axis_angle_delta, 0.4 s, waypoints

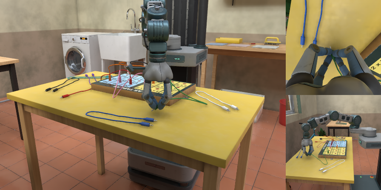R 696 206 40, 1 0 -100, -93 36 0, 17, tips 0 -17 154, 9 0 152, 0 18 156, -17 0 156. Base. Camera 1471 548 349, -85 -44 -31, -46 89 -1

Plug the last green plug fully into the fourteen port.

position: 0.0 0.0 0.4; gripper: 0.1; thumb: 0.0 0.2 0.0; index: -0.6 0.2 -0.3; middle: -0.1 -1.8 -0.9; ring: 1.6 0.2 -0.8
base: 0.0 0.0 0.0
